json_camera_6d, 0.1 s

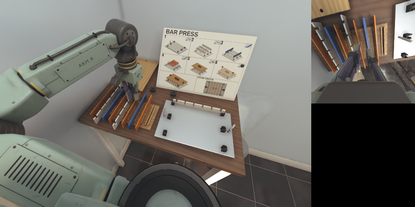R -95 -36 549, 0 65 76, 86 38 -33, 16. Base. Head 14 50. Camera 1343, 0 -65 -76
{"arm": {"position": [-0.095, -0.036, 0.549], "rotation": [0.502, -0.660, 0.559, 0.865, 0.380, -0.327], "gripper": 0.016}, "base": [0.000, 0.000, 0.000], "head": [0.239, 0.865]}

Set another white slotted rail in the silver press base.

{"arm": {"position": [-0.131, -0.031, 0.557], "rotation": [0.361, -0.709, 0.606, 0.933, 0.278, -0.230], "gripper": 0.016}, "base": [0.000, 0.000, 0.000], "head": [0.239, 0.865]}
